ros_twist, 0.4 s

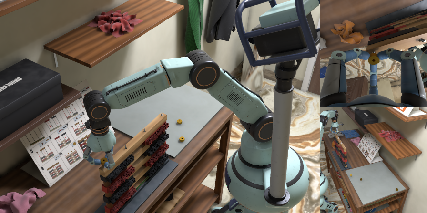R 515 261 301, 0 1 -100, -97 -25 0, 20, tips 0 -19 132, 16 9 132, -15 8 132. Base. Camera 183 1177 1289, 12 -78 -61, -99 -14 -1

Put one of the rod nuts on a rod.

twist: {linear: {x: 0.001, y: 0.000, z: -0.009}, angular: {x: 0.00, y: 0.00, z: 0.00}}
gripper: {position: 0.005}
thumb: {thumb_x: 0.000, thumb_y: 0.000, thumb_z: 0.000}
index: {index_x: 0.000, index_y: 0.000, index_z: 0.000}
middle: {middle_x: 0.000, middle_y: 0.000, middle_z: 0.000}
cmd_vel: {linear: {x: 0.000, y: 0.000}, angular: {z: 0.000}}
